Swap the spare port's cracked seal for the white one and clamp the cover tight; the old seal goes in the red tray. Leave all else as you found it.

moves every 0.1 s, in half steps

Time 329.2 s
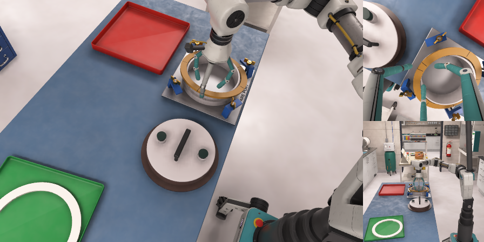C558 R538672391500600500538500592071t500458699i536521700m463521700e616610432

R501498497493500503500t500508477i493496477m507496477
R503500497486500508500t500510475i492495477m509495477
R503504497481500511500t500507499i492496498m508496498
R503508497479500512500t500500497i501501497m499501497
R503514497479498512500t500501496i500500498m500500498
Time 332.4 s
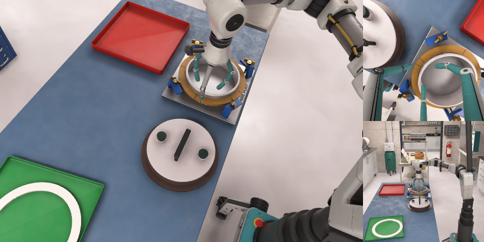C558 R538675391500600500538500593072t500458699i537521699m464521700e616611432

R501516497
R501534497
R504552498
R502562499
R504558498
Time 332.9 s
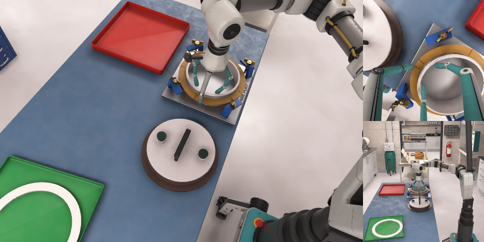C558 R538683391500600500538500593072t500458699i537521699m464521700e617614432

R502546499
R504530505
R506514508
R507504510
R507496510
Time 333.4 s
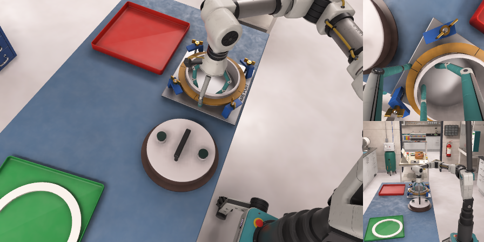C558 R539688393500600500538500593072t500458699i537521699m464521700e618617432

R502486505
R503478501
R502468499
R502464499e505482502
R502460499
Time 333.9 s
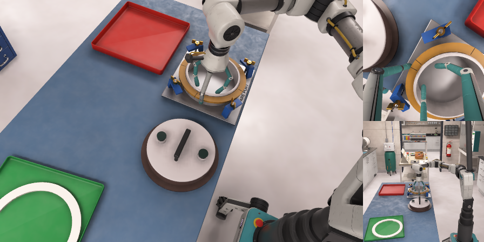C558 R539684394500600500538500593073t500456700i537521699m464521700e619615432

R502462499t500502500
R503466501
R503472503
R503478503t500502500
R501482502
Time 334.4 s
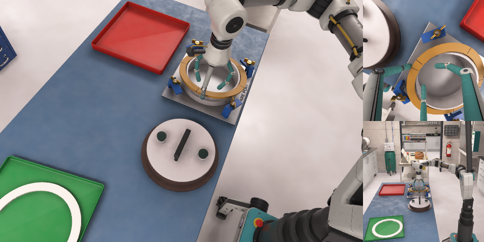C558 R540679394500600500538500593072t500458700i537521699m464521700e619612433

R499488492
R495490485
R493488479
R493482479
R494472483t500499500
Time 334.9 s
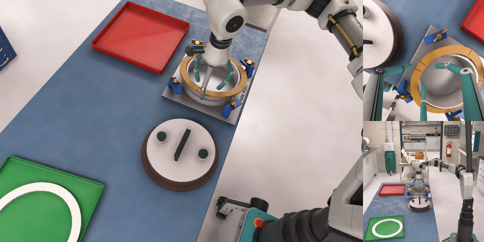C558 R538676392500600500538500593071t500459700i537521699m464521700e617612432

R496466486
R498470490
hold
hold
hold
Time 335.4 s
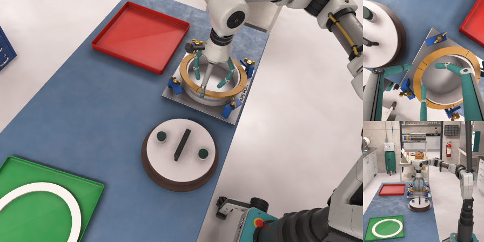C558 R538672391500600500538500593072t500458700i537521699m464521700e616610432

hold
R501500497492500501500t500503492i497499492m502498492
R501502497485502505500t500508477i493496477m507495477
R501504497477502508500t500510474i491495477m509495477
R499506498475502509500t500507499i492495498m508496498
R498512496475500509500t500500497i501500497m499501497
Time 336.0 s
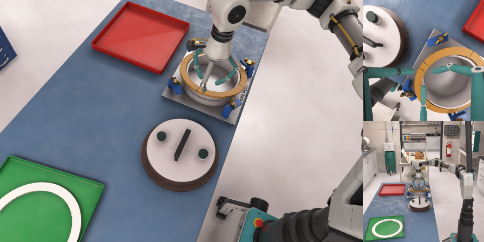C558 R538673390497600491538510592049t500468678i527515679m474516679e620612433

R498518496477500508500t500502496i500500498m500500498
R499526498481500506500t500510490i489494491m511493491
R501532497485500505500t500499496i501501496m498501496
R501538497t500499500i501501500m499501500
R500540496495500502500t500506496i494496496m506496496
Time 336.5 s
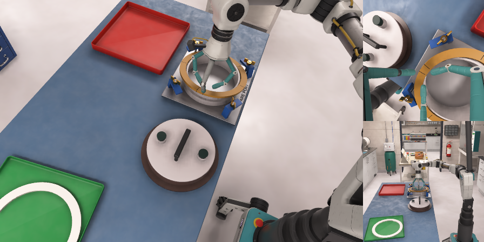C558 R537678389493597478538523590045t500470673i525514674m475515675e625617434

R501536497t500499499i502501500m499501500
R501530497t500505497i494496496m506496496
R501522497t500504497i498499495m502499495
R501514497t500501497i501501495m499500495
Rt500492498i508505497m492505497
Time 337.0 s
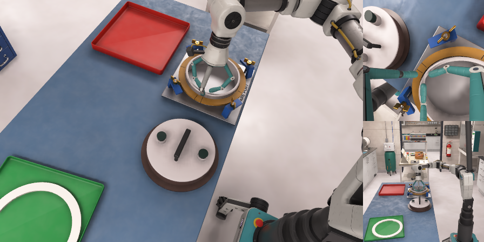C558 R537684389493597477538524589030t500478668i519511668m481511668e626619434

Rt500492500
Ri504502500
hold
hold
R501466497t500496513i505503514m495502514
R501438497502500499500t500486529i509506529m491505529e493476499
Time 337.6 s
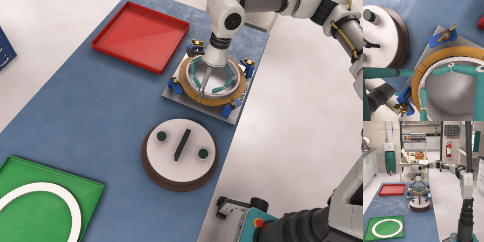C558 R537685389493597477538524590051t500468672i528516672m472516672e627619434

R501428497512500497500t500487527i508505528m492505528e479466496
R503440497523500492500t500496514i504502515m496502516e464464494
R504456498534500489500t500501504i501500505m498499507e452464491
R504466500538500487500m500499501e449468490
R503484501531500491500e461476491
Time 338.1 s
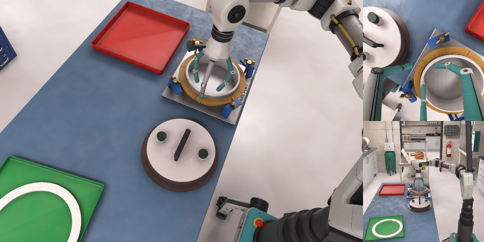C558 R538675390496599488538512592073t500458699i537522700m462522701e620612433

R504502498519500494500i499499500
R502510499m500500499
hold
hold
hold
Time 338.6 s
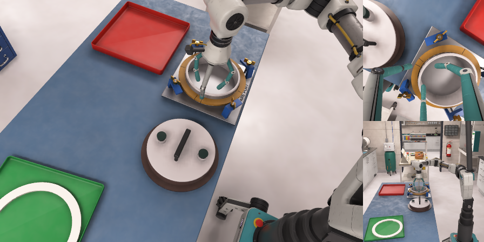C558 R538675391500600500538500592072t500457699i537521700m463521699e617611432

hold
R501516497
R500534496
R501554497
R501562497
R502558499
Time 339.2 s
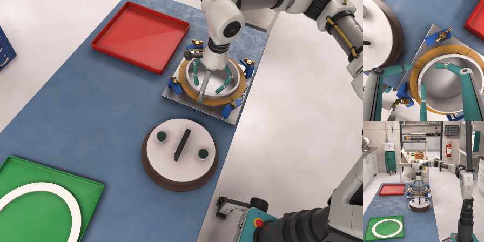C558 R538682391500600499538500592072t500457699i537521700m463521699e617614432

R502546499
R504528505
R506514508
R507504510
R506496508
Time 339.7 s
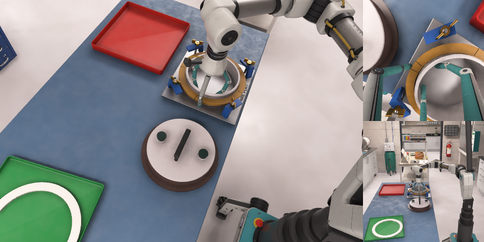C558 R539688393500600499538500592072t500457699i537521700m463521699e618616432

R504488505
R503478501
R502468499
R502462499
R502460499t500502500
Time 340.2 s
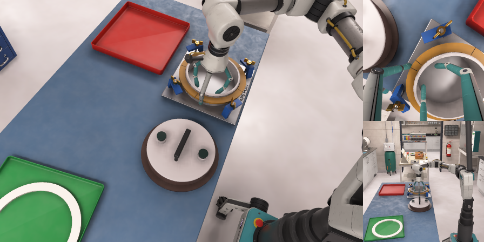C558 R539685394500600499538501592073t500456699i537521700m463521699e619615432

R502462499
R503466501
R503472503t500503500
R502478504
R501482502
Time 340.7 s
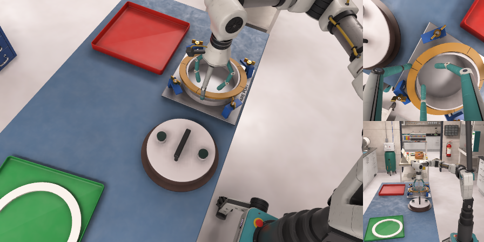C558 R539679394500600499538500592072t500457700i537521700m463521699e619613432

R499488494
R495490485
R495488478
R493482479t500499500
R494472481e489482496
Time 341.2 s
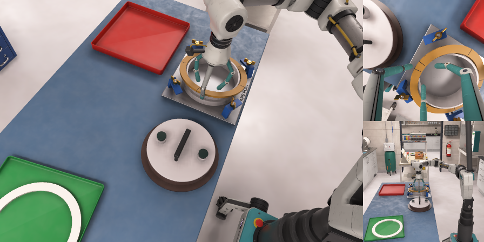C558 R539677393500600499538501592071t500459700i537521700m463521699e618613432

R496466486e492482497
R498472490
hold
R500492496
hold
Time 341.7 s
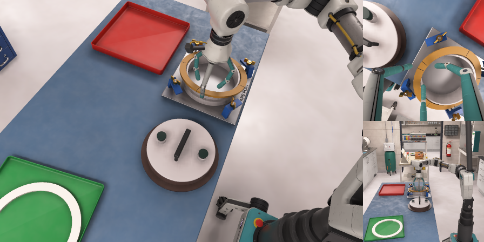C558 R538673391500600499538501592071t500458700i537521700m463521699e616610432

hold
hold
R501500497495500502500t500502492i498499492m502499492
R501502497486500504500t500508477i493496477m507496477
R501504497479500507500t500510475i491495477m509495478
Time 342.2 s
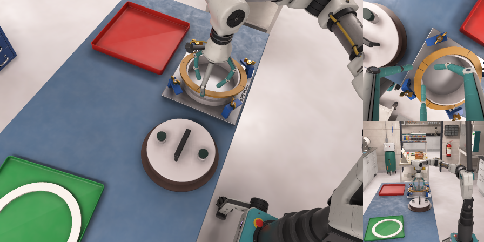C558 R538673391499600497538503592061t500462689i532518689m468518689e617610432

R499506498475500509500t500507499i492495498m508495498
R499512498475500509500t500500497i501501497m499501497
R499518498477500508500t500502496i500500498m500500498
R499526498481500506500t500510490i489494491m511494491
R501532497485500505500t500499495i501501495m499501495
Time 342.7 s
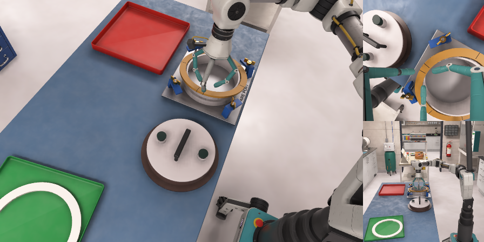C558 R537675390494598482538519591043t500472674i524514677m476514676e624615433

R501536497t500499500i501501500m499501500
R500540496495500502500t500506496i494496496m506496496
R500536496t500500499i502501500m498501500
R501532497t500505497i494496496m506496496
R501522497t500504497i498499495m502499495
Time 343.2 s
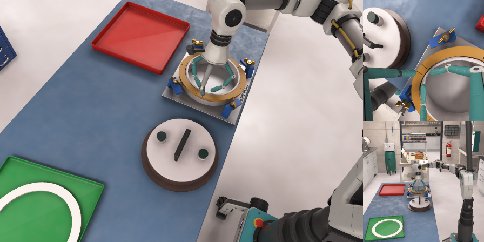C558 R537683389493597477537524590038t500474670i522513673m478513673e626618434

R501514497t500500497i501500495m499500495
R501506497t500492498i507504497m493504497
Rt500492500
hold
hold
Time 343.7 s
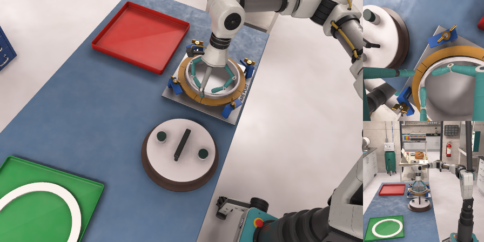C558 R537685389493597477537524590047t500470668i526515667m474514667e626619434

Ri501501500
hold
R501492497t500498506i503502506m497502506
R501466497t500492521i507504521m493505521
R501438497502500499500t500491528i504502528m495503528
R501432497512500497500t500497520i501500519m499500520
R502440499523500492500t500496510i504502512m496501513
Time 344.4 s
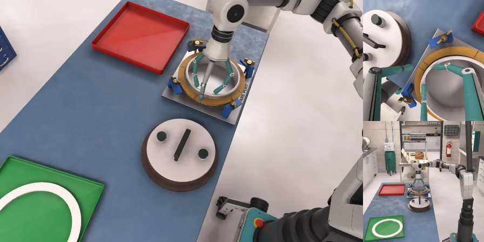C558 R537679390493597478537523590064t500460696i533520695m468520695e626617434

R504456498534500489500i505502507m495501508
R502466499536500488500i504502503m496502503e449462490
R503484501531500491500i500500499m500500498
R502502499
R504510498
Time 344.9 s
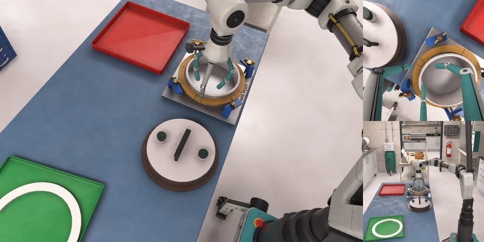C558 R538674391500600499538501592072t500457699i537521700m464521700e617611432

R502508499504500498500
hold
R501500497502500499500
hold
hold
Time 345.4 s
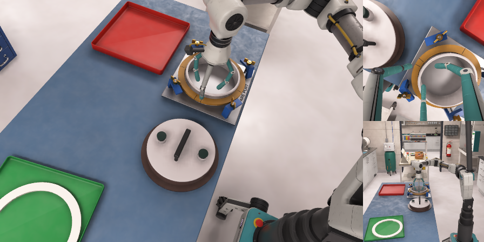C558 R538675391500600500538500592072t500457699i537521700m463521699e617611432

R500514496
R498532496
R498552496
R499562498
R501558497
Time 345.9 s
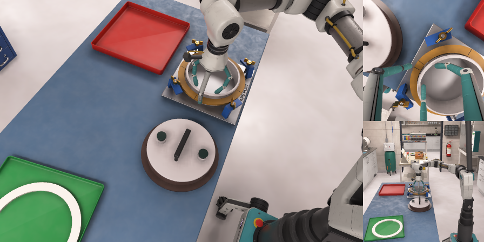C558 R538683391500600500538500592072t500457699i537521700m463521699e616614432

R502546499
R504530505
R506514508
R508504512
R507496510
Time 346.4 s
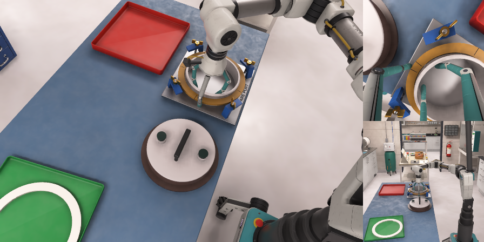C558 R538688393500600500538500592072t500457699i537521700m463521699e618616432

R505488506
R503478501
R502468499t500501500
R501462497
R501460497
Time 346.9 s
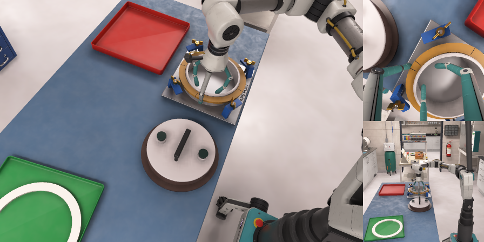C558 R539684394500600500538500592073t500456700i537521700m463521699e619615432

R502462499t500502500
R503466501
R503472503t500502500
R502478504
R503482501t500502500
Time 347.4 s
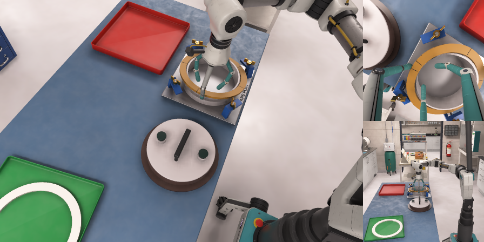C558 R539678394500600500538500592072t500458700i537521700m463521699e619613432

R499488494
R495490485e495490498
R493488479e490492498
R493482479t500499500
R496474482
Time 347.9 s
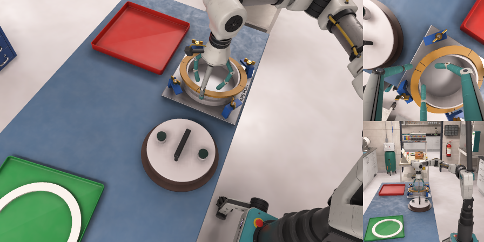C558 R538676392500600500538500592071t500458700i537521700m463521699e617612432

R496466486
R498470490
hold
hold
hold
hold
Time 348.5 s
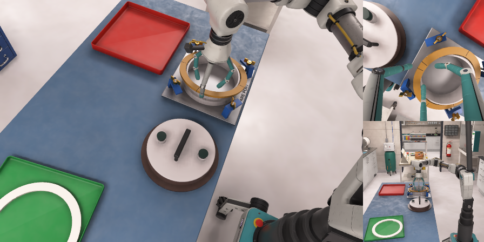C558 R538672391500600500538500592072t500458700i537521700m463521699e616610431

R500498496493500503500t500505485i495497485m505497485
R500500496485500505500t500511470i490494470m510494470
R501504497479500507500t500510480i492495485m508496485
R501508497475500509500t500509497i490494496m510494496
R501514497475500509500t500501494i500500492m500500492
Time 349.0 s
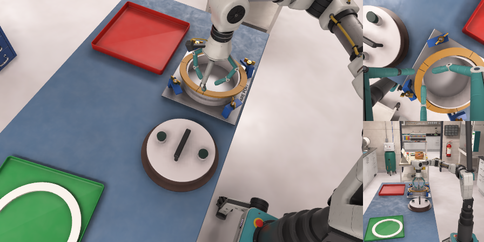C558 R537673390497600491538510592045t500471677i525514679m475515679e620612433

R501518497477502508500t500504496i495498495m504497495
R499524498481502506500t500511492i488494493m511494493
R501532497485500505500t500498500i503501500m497502500
R501538497t500503493i496497491m504498491
R500540496t500500498i503501497m498501497
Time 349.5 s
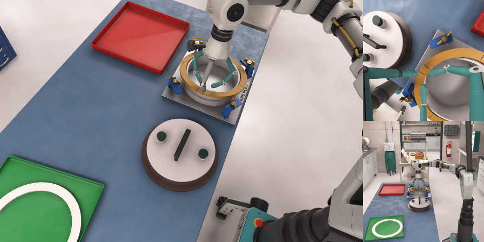C558 R537678389493598479538522590034t500475670i519511671m480512671e625617434

R501536497498500501500t500498499i504503499m496502499
R501530497t500492502i508505502m492505502
R501522497t500493500
R501514497
hold
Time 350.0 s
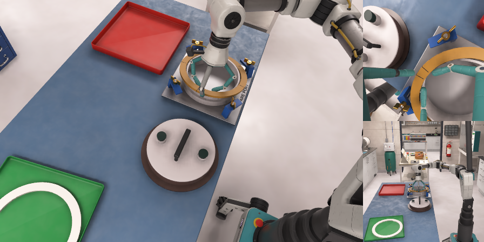C558 R537684389493597477538524590046t500470667i525515668m474515668e626619434

hold
hold
hold
R499498494t500505500i495497499m505497499
R498498490t500511500i490494499m510494499
Rt500512500i489494500m510494500
